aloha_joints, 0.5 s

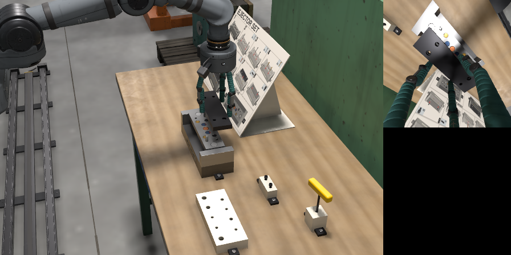R joints 6 -9 73 46 -19 72 -105, 723 21 141, 0 1 -100, -100 4 0, 79. Torso joints 938. Base. Camera 333 -1244 966, 20 80 -56, 97 -25 -2
[0.101, -0.165, 1.267, 0.801, -0.334, 1.260, -1.828, 0.62, 0.938, 0.000, 0.000, 0.000]

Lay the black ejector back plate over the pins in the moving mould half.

[0.111, -0.139, 1.294, 0.741, -0.348, 1.302, -1.904, 0.55, 0.939, 0.000, 0.000, 0.000]
